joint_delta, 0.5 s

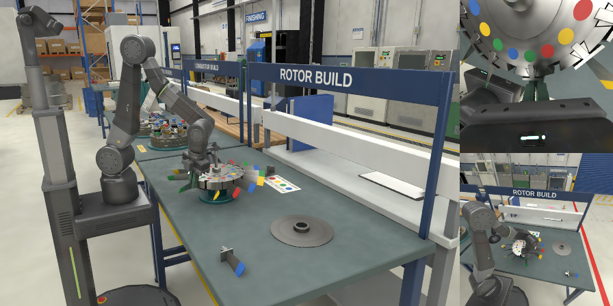R joints 34 26 106 10 61 119, 312 -206 99, -9 24 -97, 35 -90 -25, 5. Torso joints 472. Base. Camera -49 -1368 593, 39 87 -29, 91 -42 -3

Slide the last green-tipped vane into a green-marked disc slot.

R499501501498499503525 B500500500
